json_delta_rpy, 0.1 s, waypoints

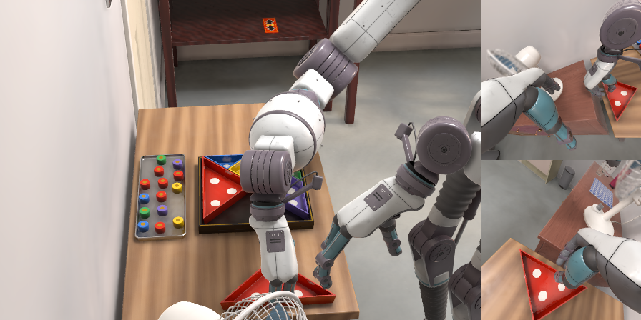R 663 164 62, -7 -21 -98, 33 92 -22, 15, tips 21 40 153, 29 76 154, 6 76 154. L 591 317 247, 0 0 -100, -100 0 0, 119, tips 21 13 152, 30 -130 154, 6 -130 154. Base. Camera 1117 1041 1132, -31 -73 -61, -91 40 -1

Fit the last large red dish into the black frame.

{"right": {"position": {"x": 0.4, "y": 0.1, "z": -14.6}, "rotation": {"roll": 0.2, "pitch": -0.1, "yaw": -0.5}, "grip": 0.14, "thumb": {"thumb_x": 0.0, "thumb_y": 0.1, "thumb_z": 0.0}, "index": {"index_x": 0.1, "index_y": 0.7, "index_z": 0.1}, "middle": {"middle_x": 0.0, "middle_y": 0.3, "middle_z": 0.0}}, "left": {"position": {"x": 0.1, "y": -0.5, "z": 0.5}, "thumb": {"thumb_x": -0.1, "thumb_y": 0.0, "thumb_z": 0.0}}, "base": {"forward": -0.1, "left": 0.1, "turn_left": 0.0}}
